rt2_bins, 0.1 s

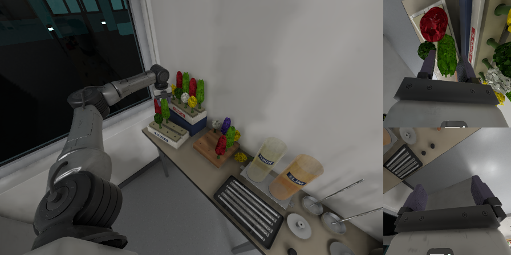R 550 -204 401, 0 0 -100, 0 -100 0, 94. L 325 759 230, 1 9 -100, 100 -2 1, 47. Base. Head 66 45. Camera 193 74 697, 29 64 -71, 91 -41 0

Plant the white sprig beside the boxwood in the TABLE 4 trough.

0 128 128 128 128 128 128 0 129 127 139 128 128 123 96 128 128 128 128 128
